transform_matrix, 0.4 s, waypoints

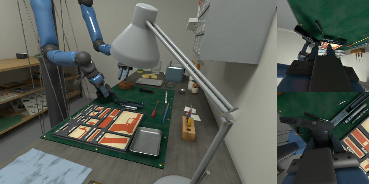R 460 -255 65, 26 38 -89, 83 -56 0, 55. L 516 -99 122, 1 -65 -76, 100 2 -1, 30. Base. Camera 850 -989 374, -23 91 -34, 96 26 5
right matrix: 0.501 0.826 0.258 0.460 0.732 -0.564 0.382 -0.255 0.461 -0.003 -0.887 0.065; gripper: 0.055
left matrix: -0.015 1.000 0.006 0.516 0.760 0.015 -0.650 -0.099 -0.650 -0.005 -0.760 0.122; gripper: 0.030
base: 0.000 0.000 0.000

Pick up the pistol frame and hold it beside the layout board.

right matrix: 0.501 0.826 0.258 0.460 0.731 -0.564 0.385 -0.255 0.463 -0.004 -0.886 0.065; gripper: 0.046
left matrix: -0.014 1.000 0.006 0.516 0.761 0.015 -0.648 -0.100 -0.648 -0.005 -0.762 0.122
base: 0.009 -0.045 -0.001
